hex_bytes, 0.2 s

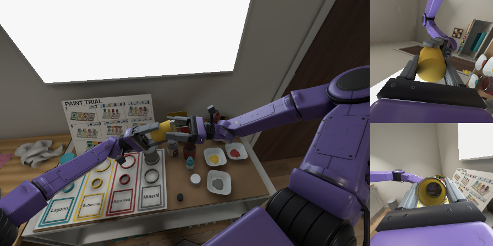R -53 368 347, -98 -17 -6, -6 0 100, 65. L -88 391 344, 94 -35 6, 35 94 2, 61. Base. Camera 685, 0 70 71, 100 0 0

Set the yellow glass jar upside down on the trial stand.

8008008008008008001097F88057FD800800800681800800800
